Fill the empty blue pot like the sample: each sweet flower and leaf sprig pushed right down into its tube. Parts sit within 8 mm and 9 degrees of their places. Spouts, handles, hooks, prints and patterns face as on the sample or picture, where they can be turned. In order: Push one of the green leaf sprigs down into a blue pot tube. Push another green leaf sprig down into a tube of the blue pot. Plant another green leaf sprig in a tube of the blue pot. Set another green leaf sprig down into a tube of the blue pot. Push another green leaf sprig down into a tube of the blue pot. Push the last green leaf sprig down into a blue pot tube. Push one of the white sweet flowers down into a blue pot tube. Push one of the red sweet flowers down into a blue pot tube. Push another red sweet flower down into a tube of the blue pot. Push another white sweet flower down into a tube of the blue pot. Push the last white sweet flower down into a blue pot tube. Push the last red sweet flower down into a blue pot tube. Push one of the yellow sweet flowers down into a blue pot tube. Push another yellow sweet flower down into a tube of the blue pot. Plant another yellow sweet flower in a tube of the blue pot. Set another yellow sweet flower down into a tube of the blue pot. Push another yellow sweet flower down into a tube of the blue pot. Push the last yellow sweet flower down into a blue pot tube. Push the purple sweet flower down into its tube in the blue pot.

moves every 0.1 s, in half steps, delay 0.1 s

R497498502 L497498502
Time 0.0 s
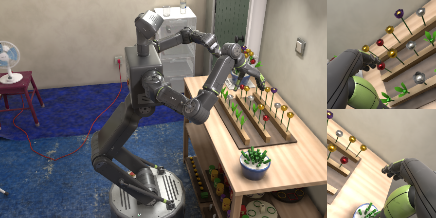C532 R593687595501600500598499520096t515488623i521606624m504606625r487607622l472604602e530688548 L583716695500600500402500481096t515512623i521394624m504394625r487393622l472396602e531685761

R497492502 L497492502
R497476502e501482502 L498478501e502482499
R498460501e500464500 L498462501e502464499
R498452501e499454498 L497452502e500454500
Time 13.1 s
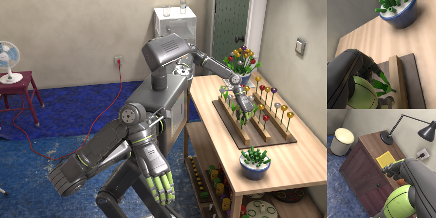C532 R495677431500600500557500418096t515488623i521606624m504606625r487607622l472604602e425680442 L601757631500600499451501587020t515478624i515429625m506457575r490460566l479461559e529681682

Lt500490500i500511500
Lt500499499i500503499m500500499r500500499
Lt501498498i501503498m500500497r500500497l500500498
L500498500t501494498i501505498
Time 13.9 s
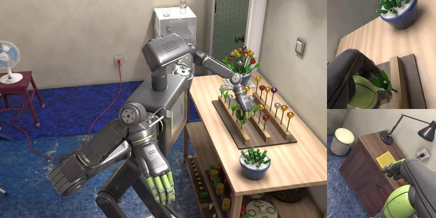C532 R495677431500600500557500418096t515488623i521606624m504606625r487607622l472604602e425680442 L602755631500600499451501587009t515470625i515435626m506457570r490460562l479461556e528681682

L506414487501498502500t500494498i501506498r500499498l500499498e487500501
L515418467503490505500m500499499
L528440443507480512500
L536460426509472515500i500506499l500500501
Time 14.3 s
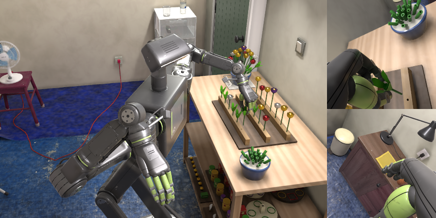C532 R494677431500600500557499418096t515488623i521606624m504606625r487607622l472604602e425680442 L603738627498600501447498585010t515470624i516436625m506456568r490459560l479460554e527681682

L539472422511468514500
L537478423511468514500
L537482423513468513500
L537486423515468512500
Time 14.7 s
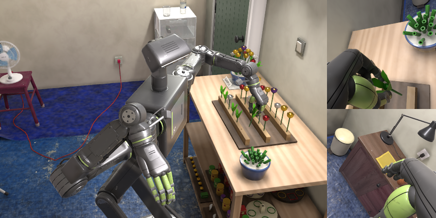C532 R495677431500600500557500418096t515488623i521606624m504606625r487607622l472604602e425680442 L611732610485599508430484570009t515470624i515435626m506456567r490459560l478460555e545683678

L534488422515468512500e601508442
L534488422515468512500e597500433
L534490422516468511500
L534492422518470510500
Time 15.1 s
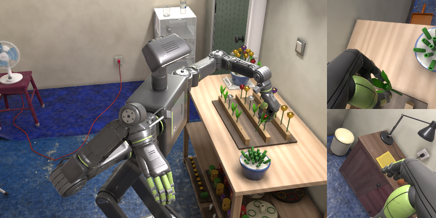C532 R495677431500600500557500418096t515488623i521606624m504606625r487607622l472604602e425680442 L618730594473595514418470548009t515470624i515436626m506456567r490459560l478460555e567684665

L534494422518470510500
L534496422520470509500
L532498422520472509500
L532500422521472508500
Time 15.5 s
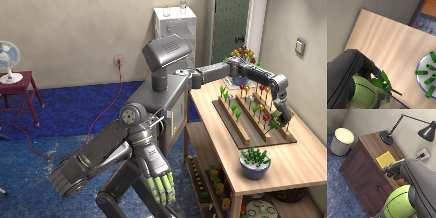C532 R495677430500600500557500418096t515488623i521606624m504606625r487607622l472604602e425680442 L625728576462590520412458523009t515470624i515436626m506456567r490459560l478460555e585684644

L530500423523472507500
L530502423522474505500
L528506424523474507500
L523510427522476505500
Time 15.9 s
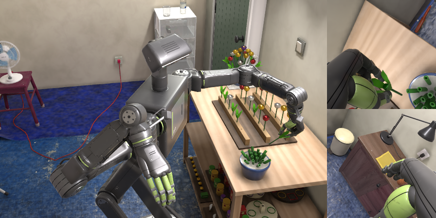C532 R495677430500600500557500418096t515488623i521606624m504606625r487607622l472604602e425680442 L633729557450582527414450493009t515470624i515436626m506456567r490459560l478460555e596682609

L519514432521480504500
L514516439518482503500i501507498
L503522458511488503500t499495499
L492528479506494501500t499494499
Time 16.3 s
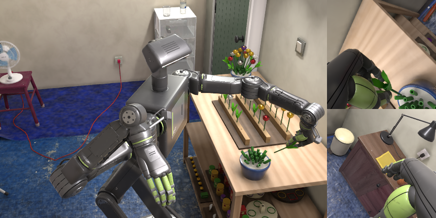C532 R495677430500600500557500418096t515488623i521606624m504606625r487607622l472604602e425680442 L635732544444577530417449476009t515470624i515436626m506456567r490459560l478460555e595682587

L492520495t500495499l501500499
Li501505499l501500500
L499498503499500498500
Lr500500501
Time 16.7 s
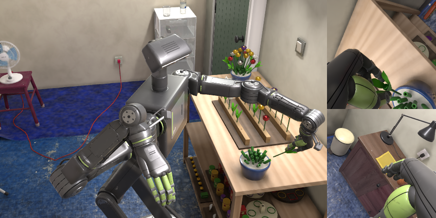C532 R495677431500600500557500418096t515488623i521606624m504606625r487607622l472604602e425680442 L634736543443576530418449474009t514470624i515437625m506456567r490459560l479460554e593684582

hold
L494502501497500495500e507494515
L489506502495500491500
L490506506
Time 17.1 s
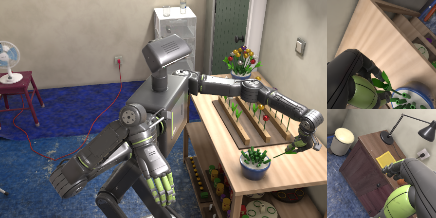C532 R495677430500600500557500418096t515488623i521606624m504606625r487607622l472604602e425680442 L634736542445578529416451475009t514470624i516436626m506456567r490459560l479460555e594684583

L493506507499500498500
L493506504
L493506504
L493506504
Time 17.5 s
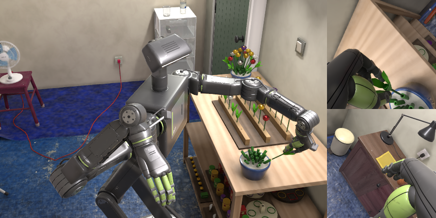C532 R495677430500600500557500418096t515488623i521606624m504606625r487607622l472604602e425680442 L632738543447580529416452475009t514470624i516436626m506456567r490459560l479460555e595684587

L493506507
L494504506
hold
hold
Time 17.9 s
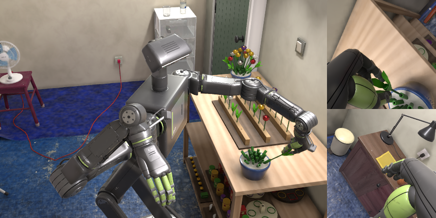C532 R495677430500600500557500418096t515488623i521606624m504606625r487607622l472604602e425680442 L631740543447580529416452475009t514470624i516436626m506456567r490459560l479460555e595685589

hold
Lt502495499
hold
L497498507
hold
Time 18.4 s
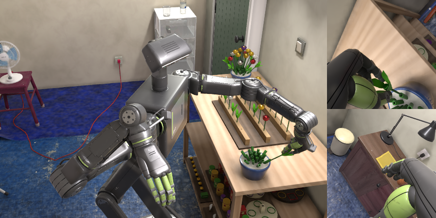C532 R495677430500600500557500418096t515488623i521606624m504606625r487607622l472604602e425680442 L631740543447579529416452475009t516470625i516436626m506456567r490459560l479460555e595685589

hold
hold
L495502503
L491506505
L487512510
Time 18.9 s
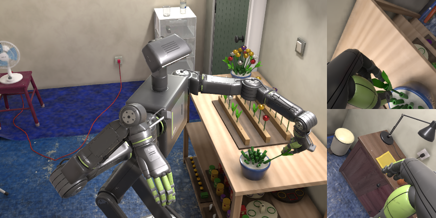C532 R495677430500600500557500418096t515488623i521606624m504606625r487607622l472604602e425680442 L631740544447579529416452475009t516470625i516436626m506456567r490459560l479460555e595686590

L483518511
L481520512
L481522512
L481522512t499496499i500505499
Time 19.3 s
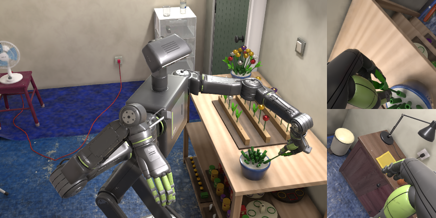C532 R495677430500600500557500418096t515488623i521606624m504606625r487607622l472604602e425680442 L628743545447580529416452475006t516468624i516438625m506456567r490459560l479460555e596688593

L481522512t499495499r499499499l500500499
L486514508t500494498i501506498m500500499r499499498
Lt500493498i501507498m500500498l500499498
Lr500499498
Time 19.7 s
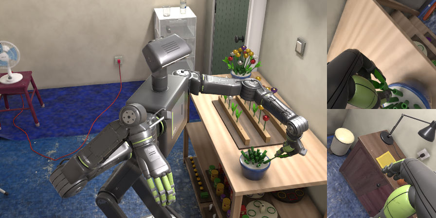C532 R495677430500600500557500418096t515488623i521606624m504606625r487607622l472604602e425680442 L625747547447580529416452475006t516468624i516439625m507456566r490458559l479460554e596690596

hold
Lt500495499i501504499
L499500503t500498500i500501500r500501500
L499498503t500501500i500499500r500501501
L501496502t500503500i500497500
Lt500505500i500495500
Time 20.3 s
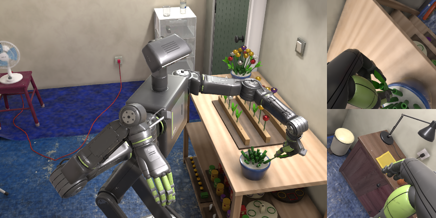C532 R495677430500600500557500418096t515488623i521606624m504606625r487607622l472604602e425680442 L625747547447579529416452475008t516470625i516439625m507455565r490458558l478459553e596690596

L503494501t499515500i499484500m500501503r500500502l500501502
L503492501t499512500i499486500m500502504r500500504l501503503
L504490500i499491500m500500506l501502503
L504490500m500500506r500500503l501501503
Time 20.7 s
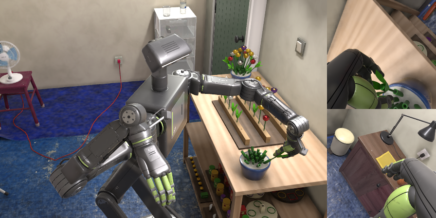C532 R495677430500600500557500418096t515488623i521606624m504606625r487607622l472604602e425680442 L626746546446579529416452475027t515483624i515424625m507457569r490459561l479461555e596689595

L504490500l500500502
L508486497r500500502l500500502
L518472491l500500502
L528458492
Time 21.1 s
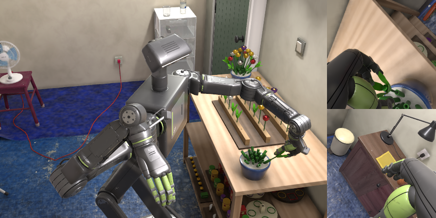C532 R495677430500600500557500418096t515488623i521606624m504606625r487607622l472604602e425680442 L628744545446579529416452475029t515484624i515423625m507457574r490459564l479461558e595688592

L535452523499502498500r500501501
L537454560496502498500l500500501
L528464591493506497500r500501501e508476585
L518476606490508495500e502482614
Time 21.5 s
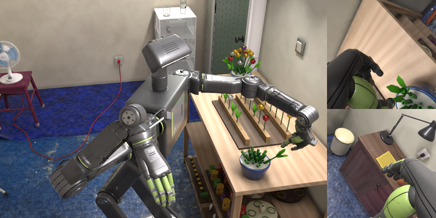C532 R495677430500600500557500418096t515488623i521606624m504606625r487607622l472604602e425680442 L635735550447580528415452477029t515484624i515423625m507457574r490459565l479461559e596684595

L508482612487510494500e494490624
L503484608487512494500
L498488607487512494500
L496490608489512493500
